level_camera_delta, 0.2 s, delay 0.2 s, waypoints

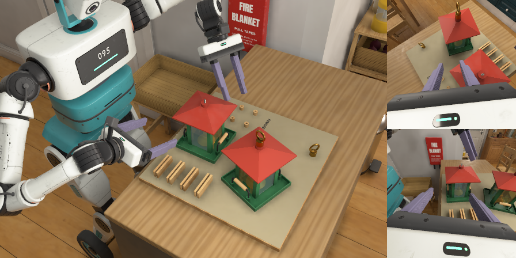R -144 838 821, 56 42 72, 75 11 -65, 110. L 89 804 945, 28 81 -51, -87 -1 -49, 50. Base. Camera 1878, -3 71 70, 100 5 0

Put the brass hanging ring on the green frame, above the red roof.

R570540520492487493497 L590540490500501500504 B500500500
